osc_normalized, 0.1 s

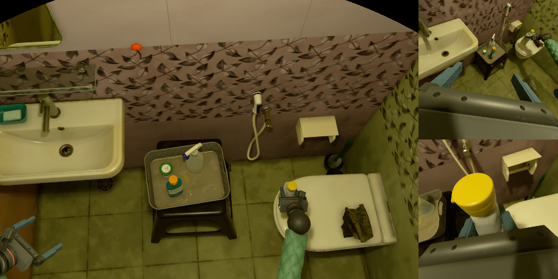R 751 -769 656, 82 -8 -57, -10 -100 -1, 45. L 577 97 1119, 54 -54 -64, -74 -66 -7, 110. Camera 253 -341 2414, 40 -6 -91, -13 -99 1

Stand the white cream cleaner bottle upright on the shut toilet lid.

[-0.046, -0.144, -0.003, 0.003, -0.002, -0.047, 0.23, 0.000, 0.000, 0.000, 0.000, 0.000, 0.000, -1.00]
